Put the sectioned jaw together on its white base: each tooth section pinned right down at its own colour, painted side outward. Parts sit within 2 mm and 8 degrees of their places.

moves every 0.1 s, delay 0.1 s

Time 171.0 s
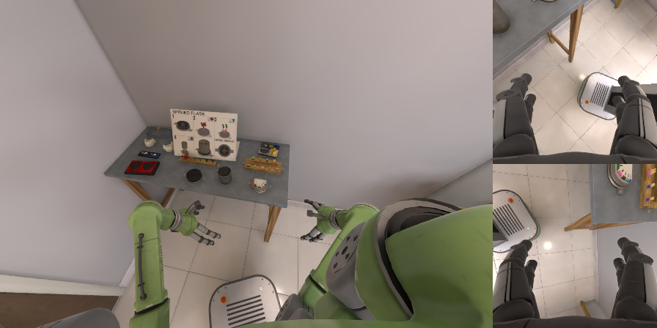C550 R565665312476591534522471593126t518426647i518574647m482574647r482426647e532632237 L461665308546586523556492418126t518574647i518426647m482426647r482574647e453625221

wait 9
Lt500499500i500501500m500501500r500499500
R499500501500498499500t500506500i500495500m500495500r500505500 L500500501501502500500t500494500i500506500m500506500r500494500
R498500503500497498500t500510500 L499500502502504501500t500488500i500512500m500512500r500488500
R497500506501494498500t500504500i500496500m500496500 L498500503504506502500t500489500i500512500m500512500r500488500
R496500509501491497500t500502500i500496500m500496500r500504500 L497500504505508503500t500491500i500511500m500511500r500489500
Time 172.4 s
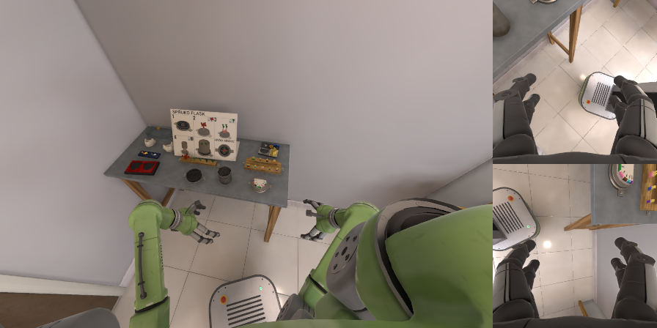C550 R565665313477591533519471594119t518434647i518569647m482569647r482431647e532632237 L460664309546586523553494415114t518565647i518435647m482435647r482565647e453625222

R500500500500500500500t500501500i500496500m500496500r500504500 L500500500500500500500t500494500i500511500m500511500r500489500
Ri500496500m500496500r500504500 Lt500495500i500511500m500511500r500489500
Rt500499500i500499500m500499500r500501500 Lt500495500i500511500m500511500r500489500
Rt500502501i500495501m500495501r500505501 Lt500493500i500511500m500511500r500489500
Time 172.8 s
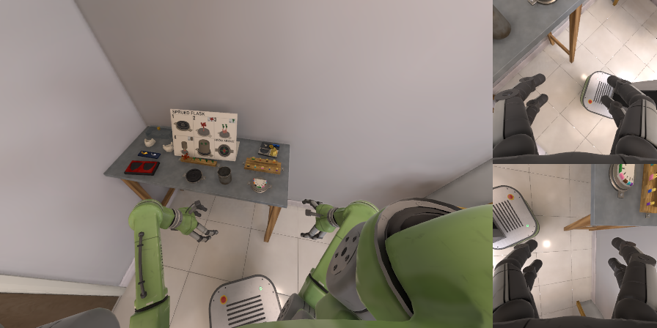C550 R565665314477591533517470594113t518435647i518564647m482564647r482436647e533632237 L460665309546586523552495415092t518556647i518448647m482448647r482552647e453625222

Rr500505501 Lt500492500i500511500m500511500r500489500
Rt500504501i500495501m500495501r500505501 Lt500491500i500512500m500512500r500488500
Rt500508500i500489501m500489501r500511501 Lt500491500i500512500m500512500r500488500
Rt500499499i500504499m500504499r500496499 Lt500491500i500512500m500512500r500488500
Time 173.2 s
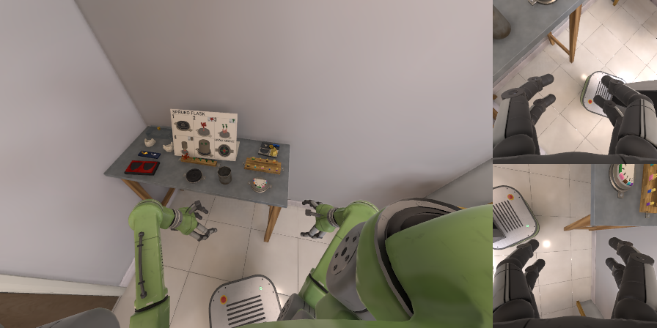C550 R565665314477591533517470594103t518439648i518558648m482558648r482442648e533632237 L460665309546586523552495415065t518545647i518463647m482463647r482537647e453625222

Lt500492500i500512500m500512500r500488500
R499499500500498499500 L500499500501501500500t500490500i500513500m500513500r500487500
R498499502500497499500 L499499501502503501500t500488500i500512500m500512500r500488500
R497500506501494498500e506508504 L498500503504506502500t500488500i500506500m500506500r500494500e500500501
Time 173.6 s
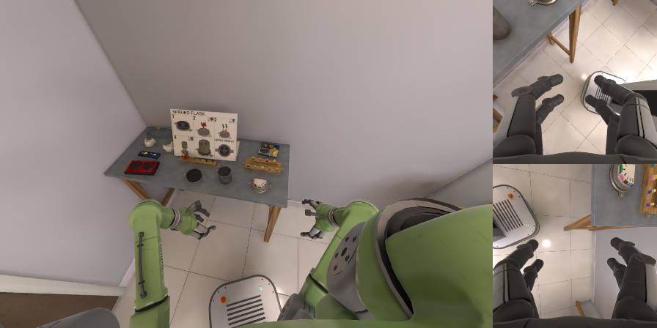C550 R564665314477592533515470594112t518436647i518564647m482564647r482437647e534633237 L460664309546586523550496414039t518533647i518478647m482478647r482522647e453626223

R496500508501492497500 L498500504505508503500t500487500i500505500m500505500r500495500
R500500500500500500500 L500500500500500500500t500497499i500505499m500505499r500495499
L501499498t500493498i500513496m500513496r500487496
Lt500488495i500519492m500519492r500481492
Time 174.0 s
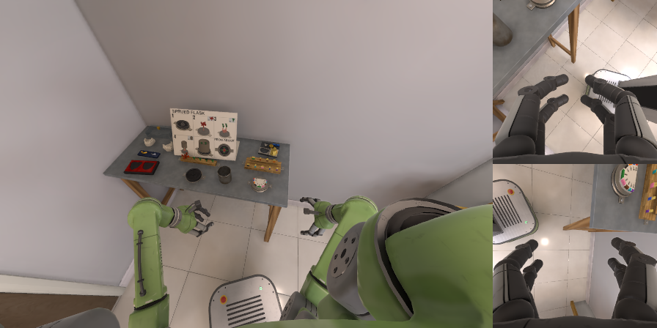C550 R564664315477592532512470595112t518436647i518564647m482564647r482436647e535633238 L460664310546586523548498412024t518523647i518483647m482483647r482517647e452624223

Lt500486495i500519491m500519491r500481491
Lt500489496i500512494m500512494r500488494
Lt500507504i500484506m500488504r500512504
L500500501501501500500t500506504
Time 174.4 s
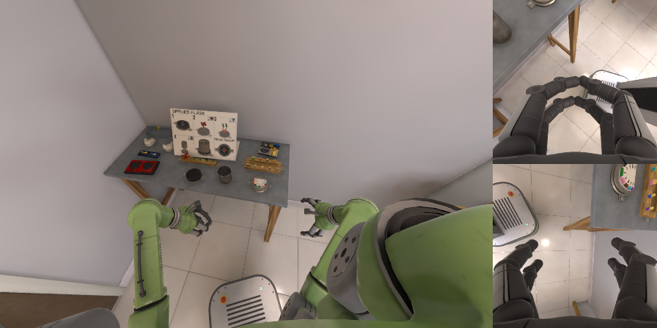C550 R564664315477592533513470594112t518436647i518564647m482564647r482436647e535633238 L460664310546586523548498413000t518512643i518499640m482494642r482506642e453624223

L499500501502503501500
L499500502503505502500
L498500503504507503500
L497500505506510503500
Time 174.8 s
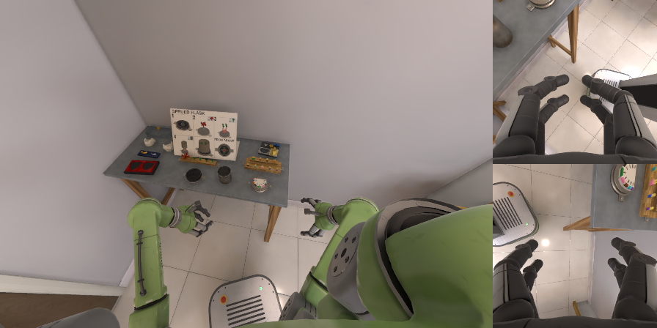C550 R564664315477592532513470594112t518436647i518564647m482564647r482436647e534633238 L459664311546586524544502410019t518518646i518483646m482483646r482517646e452625223

L496500507508512504500
L494500508509514505500
L494500509509516506500
L493500509509516506500
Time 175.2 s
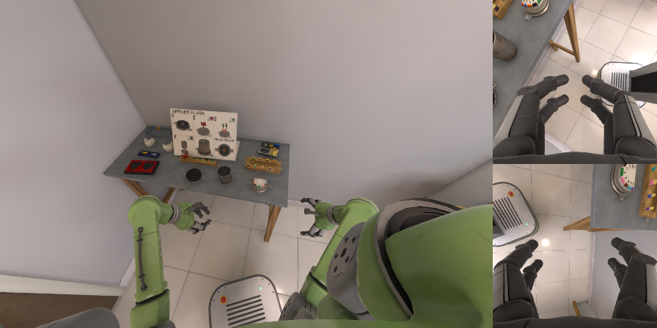C550 R564664315477592532513470594112t518436647i518564647m482564647r482436647e534633238 L457664314545586525524516404019t518518646i518483646m482482646r482518646e451626227

L493499509510516506500
L492500509510516506500
L492500509510516506500
L491500509509516507500
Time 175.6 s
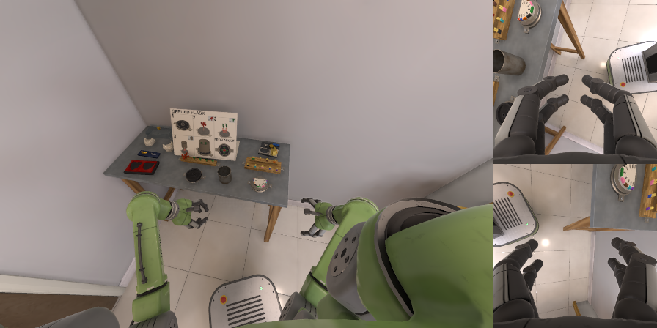C550 R564664315477592532513470594112t518436647i518564647m482564647r482436647e534633238 L454664318544586526502528404019t518518646i518483646m482482646r482518646e451628229

L491499509509515507500
L490500508509515507500
L490500508509516506500
L490500508509516506500
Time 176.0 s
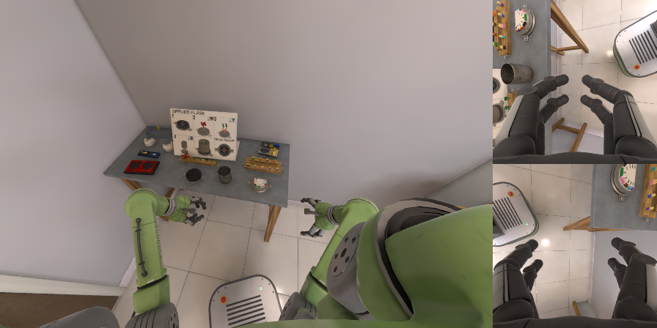C550 R564664315477592532513470594112t518436647i518564647m482564647r482436647e534633238 L450664322541587528475540412019t518518646i518483646m482482646r482518646e449630234

L490500508509515507500
L489500507509515507500
L489500507509515507500
L488500507508515507500
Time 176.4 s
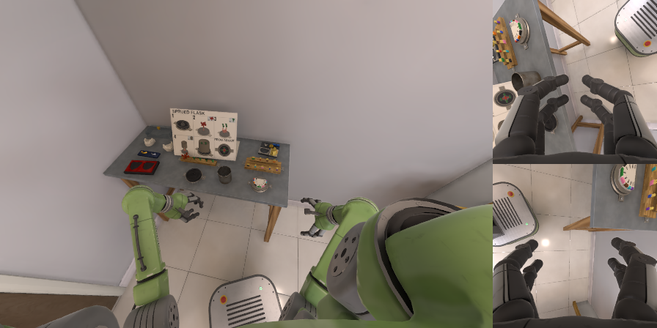C550 R564664315477592532513470594112t518436647i518564647m482564647r482436647e535633237 L445664325540587530453547425019t518518646i518483646m482482646r482518646e448631237

L488500507508515507500
L488500506508515507500
L488500506508515507500
L487500505508515508500
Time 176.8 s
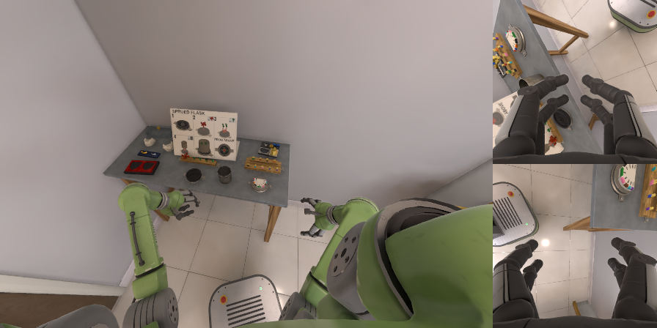C550 R564664315477592532513470594112t518436647i518564647m482564647r482436647e535633237 L441665328538587531436549441019t518518646i518483646m482482646r482518646e446632240

L487499505508514508500
L487499504508514508500
L487500504508515507500
L486500504507515508500
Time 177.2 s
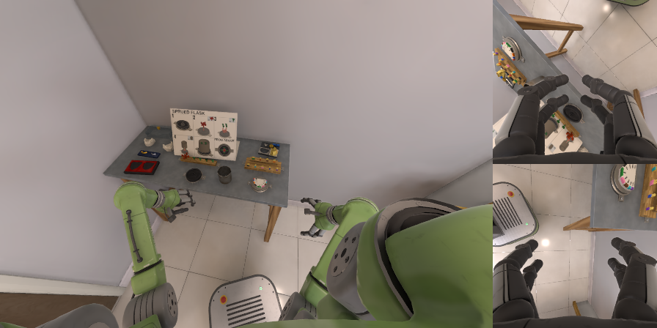C550 R564664315477592532513470594112t518436647i518564647m482564647r482436647e535633237 L435665331535587534419547464019t518518646i518483646m482482646r482518646e444633243

L486500503507514508500
L486500503507514508500
L486500503507514508500
L486499502507515508500
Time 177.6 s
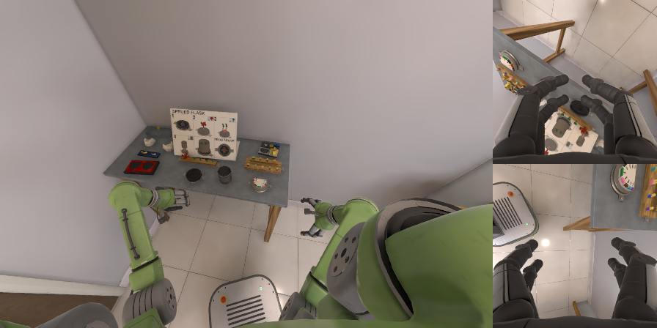C550 R564664315477592532513470594112t518436647i518564647m482564647r482436647e535633237 L430665332533588535410540484019t518518646i518483646m482482646r482518646e443634245

L485499501507514508500
L485500500506514508500
L485500500506514508500
L485500500506515508500
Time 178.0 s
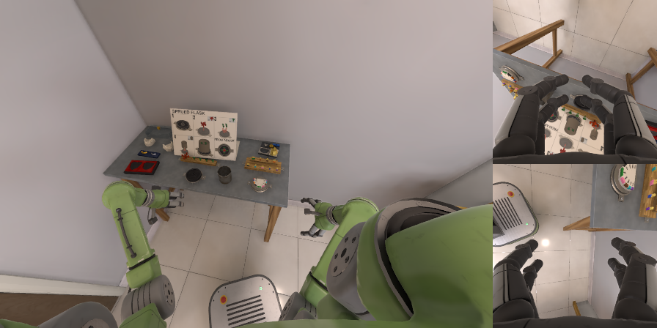C550 R564664315477592532513470594112t518436647i518564647m482564647r482436647e535633237 L423665333531588536405530506019t518518646i518483646m482482646r482518646e441634247

L485499499506514508500
L485500498506514508500
L485500498505514508500
L485500497505514509500
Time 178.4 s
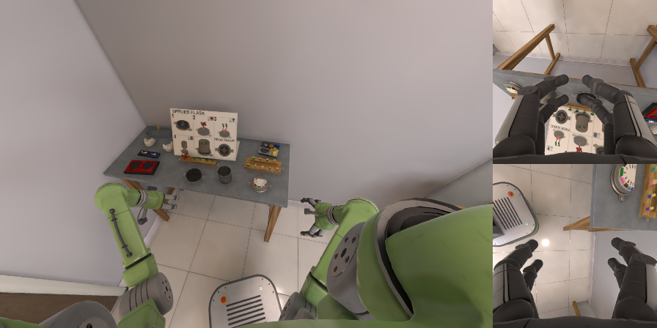C550 R564664315477592532513470594112t518436647i518564647m482564647r482436647e535633237 L417665333529588538406519528019t518518646i518483646m482482646r482518646e439635248

L485499496505514509500
L486499496505513508500
L487499496504512507500
L489500495504511507500
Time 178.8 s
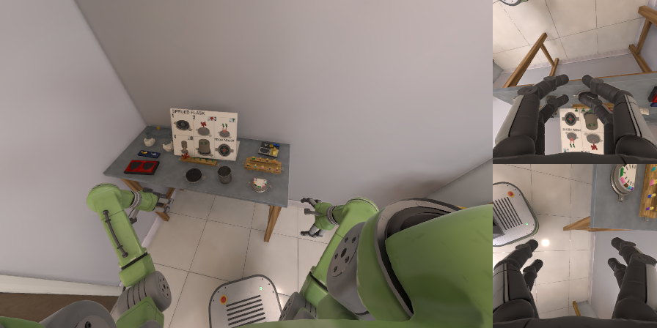C550 R564664315477592532513470594112t518436647i518564647m482564647r482436647e535633237 L411665332526589538412505547019t518518646i518483646m482482646r482518646e437635249

L491500495503509506500
L493499496502507504500
L495499497502505503500
L498500498501503502500
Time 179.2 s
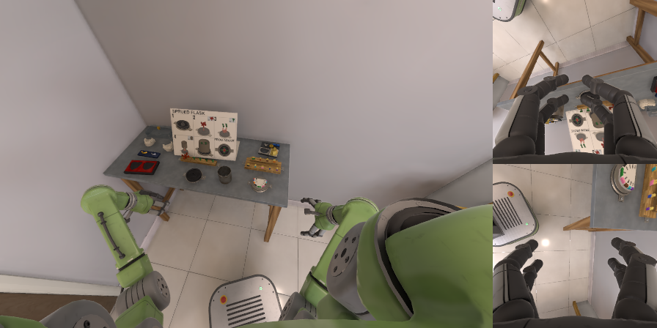C550 R564664315477592532513470594112t518436647i518564647m482564647r482436647e535633237 L407665330524589539419497558019t518518646i518483646m482482646r482518646e436636249

hold
hold
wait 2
L501499498
L501498498
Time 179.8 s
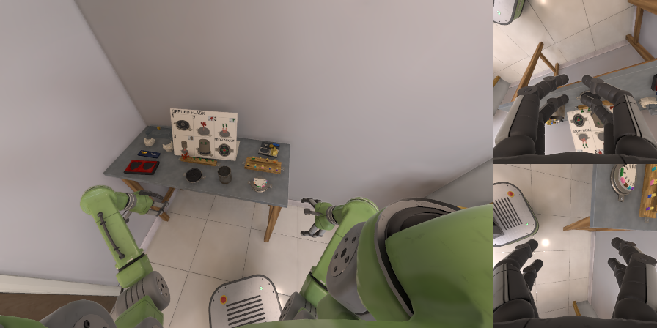C550 R564664315477592532513470594112t518436647i518564647m482564647r482436647e535633237 L407666330524589539419496559019t518518646i518483646m482482646r482518646e436636249

hold
hold
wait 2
R499500501501497499500
R498501503503492498500
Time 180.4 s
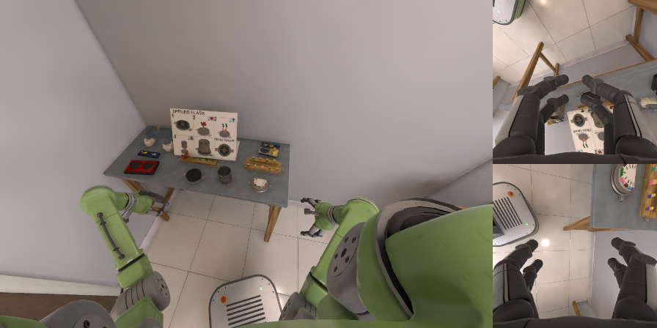C550 R564664315477592532512470595112t518436647i518564647m482564647r482436647e535633237 L407665330524589539419496559019t518518646i518483646m482482646r482518646e436636248

R495503506504487497500
R493504509506482497500e504501502
R491505512508477495500e502498501 Le499503501
R501500499500500500500e500500500
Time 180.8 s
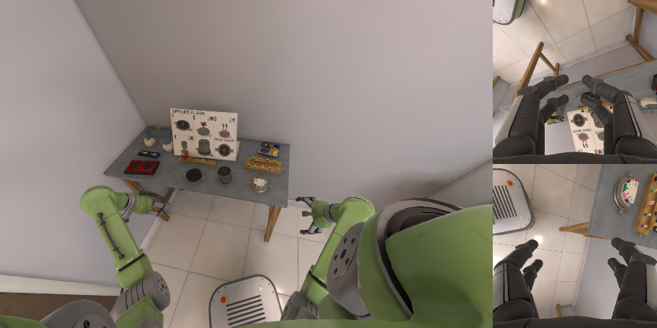C550 R561666318474590533491463593112t518436647i518564647m482564647r482436647e536635238 L407666330524589539419496559019t518518646i518483646m482482646r482518646e436636248

Le500500501
hold
R505496491496513503500e498502499
Re498503499 L501500499e501498499
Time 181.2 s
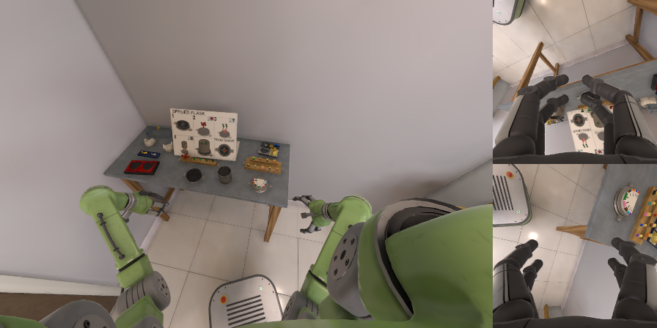C550 R561666319473590534485462591112t518436647i518564647m482564647r482436647e537634238 L407665330523589539419496559019t518518646i518483646m482482646r482518646e436637249

hold
hold
R500500500
R500499502
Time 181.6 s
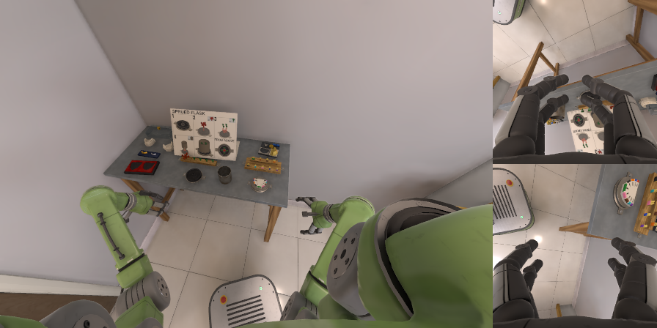C550 R562665318474591533495464593112t518436647i518564647m482564647r482436647e536634238 L407666330524589539419496559019t518518646i518483646m482482646r482518646e436636248

R501498504
R501497507500498500500
R500495510501496499500
R499494513502494498500
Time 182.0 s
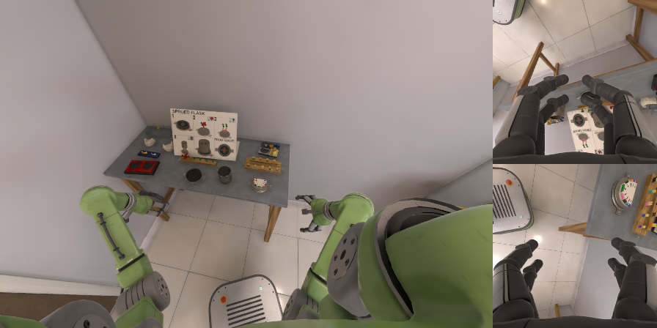C550 R562664320474591533493464593112t518436647i518564647m482564647r482436647e537635239 L407666330524589539419496559019t518518646i518483646m482482646r482518646e436636248

R498494515503492497500
R495494517503489495500
R492494517504486494500
R490495516505485494500e509505511
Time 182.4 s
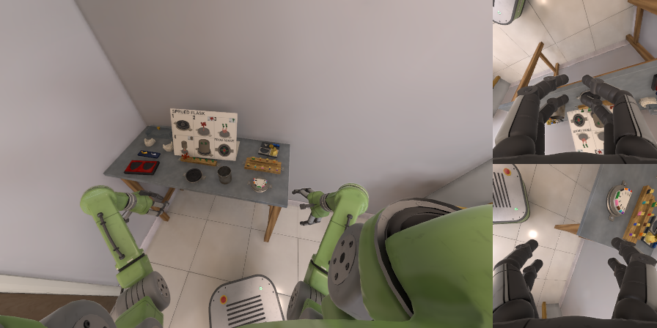C550 R560662327475591533479462590112t518436647i518564647m482564647r482436647e541635244 L407666330524589539419496559019t518518646i518483646m482482646r482518646e436636248

R488496515505484494500e508507511 Le500501501
R485496514505483494500
R483496513505483494500
R481497512505483494500
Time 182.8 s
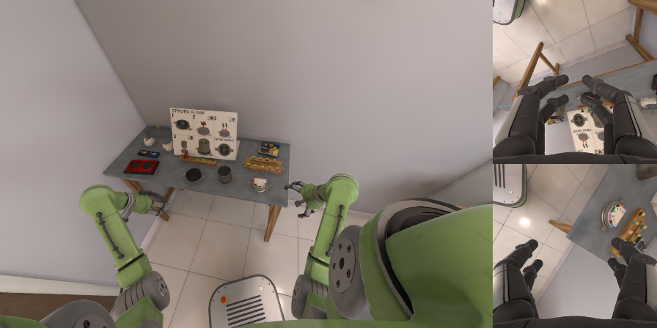C550 R554660333475591533456459580112t518436647i518564647m482564647r482436647e545637248 L407665330524589539419496559019t518518646i518483646m482482646r482518646e436635248

R480498511505483494500
R478498510505482494500
R477499509505483494500
R475500507505483494500
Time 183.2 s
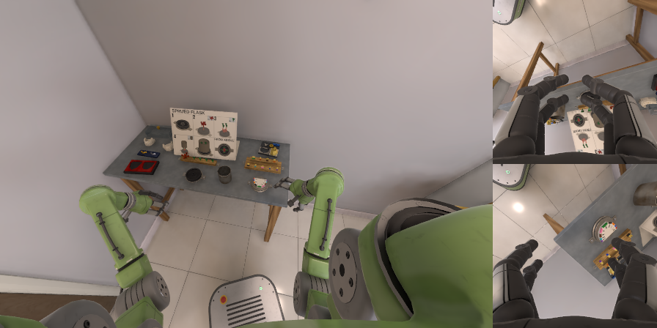C550 R545659339476591533432460561112t518436647i518564647m482564647r482436647e546638251 L407665330524589539419496559019t518518646i518483646m482482646r482518646e436635248

R474500506505483494500
R472500505505483494500
R471500505505483494500
R471501504505483493500
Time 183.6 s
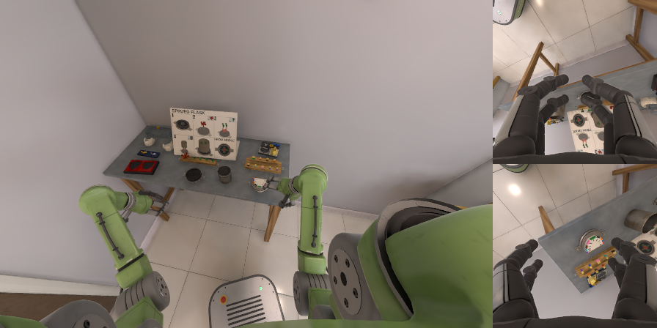C550 R535660341476591533418463543112t518436647i518564647m482564647r482436647e547639252 L407665330524589539419496559019t518518646i518483646m482482646r482518646e436635248

R470502503505483494500
R469502501505483494500
R469502500505483494500
R469503499505483494500
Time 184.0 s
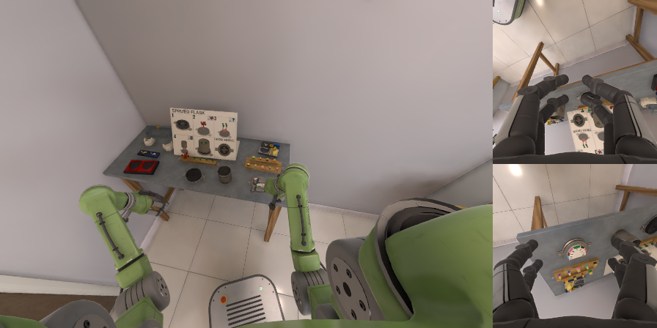C550 R522660342477591534407469519112t518436647i518564647m482564647r482436647e547640254 L407665330524589539419496559019t518518646i518483646m482482646r482518646e436635248

R468504498504483494500
R468503498504483494500
R468503497505483494500
R468504496505482494500
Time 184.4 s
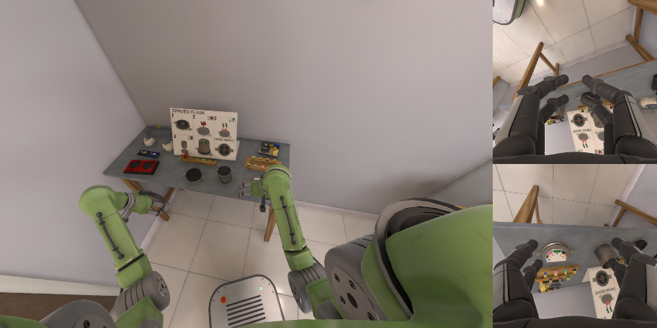C550 R509662342477591534403478494112t518436647i518564647m482564647r482436647e546641256 L407665330524589539419496559019t518518646i518483646m482482646r482518646e436635248

R469504494505482494500
R469504493505483494500
R470504493505483494500
R472504492504484494500
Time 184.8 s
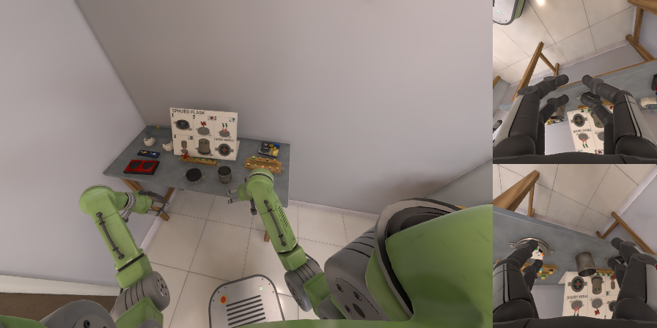C550 R496664340477591535406488469112t518436647i518564647m482564647r482436647e544642258 L407665330524589539419496559019t518518646i518483646m482482646r482518646e436635248

R475503492504485495500
R479503493503488496500
R483502494503490497500
R489502495502492498500
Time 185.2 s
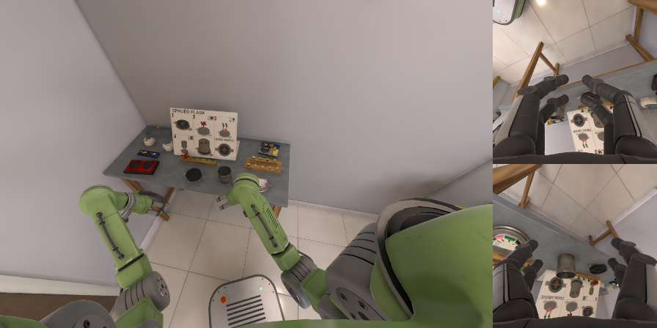C550 R485666337477591535414498449112t518436647i518564647m482564647r482436647e542642260 L407665330524589539419496559019t518518646i518483646m482482646r482518646e436635248

R493501496501495499500
R497500498501497499500
L501499499
R501500499500500500500
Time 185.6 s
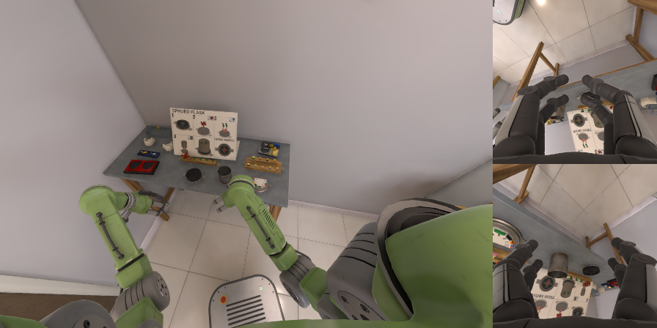C550 R483666336477591535417500445112t518436647i518564647m482564647r482436647e541642260 L407665330524589539419496559019t518518646i518483646m482482646r482518646e436635248

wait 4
R501499499
hold
R501499498
hold
R501499499
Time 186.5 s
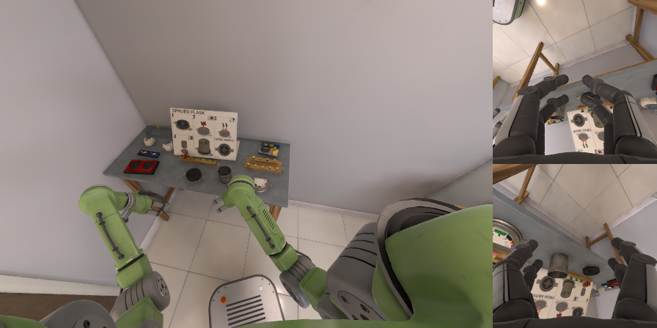C550 R483666336477591535417500445112t518436647i518564647m482564647r482436647e541642260 L407665330524589539419496559019t518518646i518483646m482482646r482518646e436635248

hold
B503500497
B510500487
B522501473
B533501458
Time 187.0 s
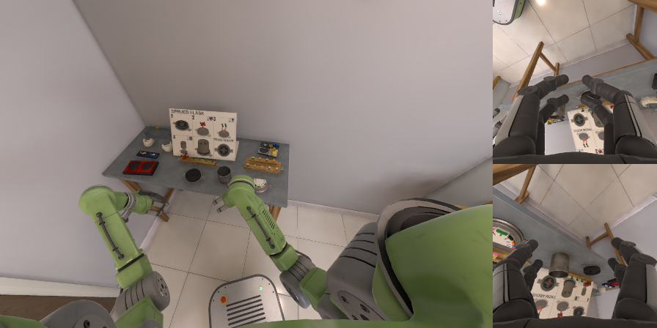C550 R483666337477591535417500445112t518436647i518564647m482564647r482436647e541642261 L407664330524589539419496559019t518518646i518483646m482482646r482518646e436635250

B543501447
B550500439
B554500434
B554499432
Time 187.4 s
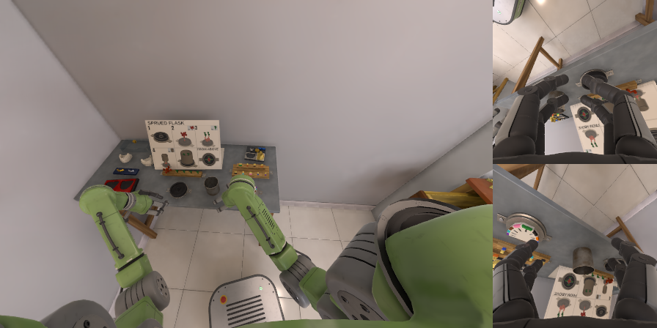C550 R483666337477591535417500445112t518436647i518564647m482564647r482436647e541642261 L407665331524589539419496559019t518518646i518483646m482482646r482518646e437635250

B552499435
B547499441
B539500451
B529500463
